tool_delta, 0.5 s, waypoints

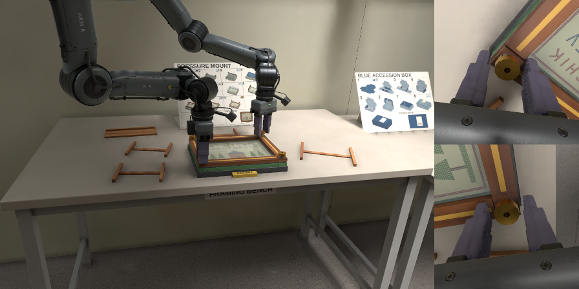R -35 419 954, 0 100 0, 21 0 -98, 38. L 181 418 1209, 0 100 0, -75 0 -67, 38. Base. Camera 485, 1 37 93, 100 -3 0

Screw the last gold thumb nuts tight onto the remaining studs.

R500500500500500429500 L501500499500500428500 B500500500
